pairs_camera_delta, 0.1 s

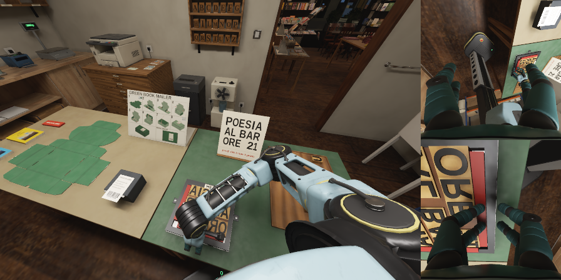R -46 355 516, 1 70 71, -25 69 -68, 20, tips 18 -17 130, 19 19 132, -19 19 131, -19 -17 130. L -474 281 150, 35 55 76, 28 -84 47, 112, tips 19 66 131, 19 -66 131, -19 -66 131, -19 66 131. Base. Camera 655, 0 -72 -70

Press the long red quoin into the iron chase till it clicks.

R: position x=+1 y=+10 z=+7 rotation rx=-1.4 ry=-0.2 rz=+0.1 grip=-6 thumb thumb_x=+0 thumb_y=+1 thumb_z=+0 index index_x=+0 index_y=-8 index_z=-3 middle middle_x=+0 middle_y=-8 middle_z=-3 ring ring_x=+0 ring_y=+4 ring_z=-1 | L: position x=+0 y=-1 z=+1 rotation rx=-0.1 ry=+0.0 rz=+0.0
